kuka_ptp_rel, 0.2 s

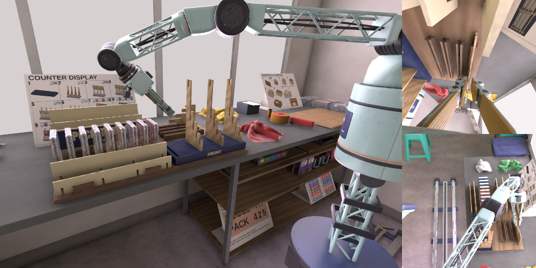R joints -27 83 31 -24 105 -32, 894 287 108, -35 -62 -71, 87 -49 0, 15. Torso joints 251. Base. Camera 306 1095 354, 42 -84 -34, -89 -46 4

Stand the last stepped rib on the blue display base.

PTP_REL {A1 0.05, A2 -0.15, A3 0.54, A4 0.01, A5 -0.38, A6 0.12}
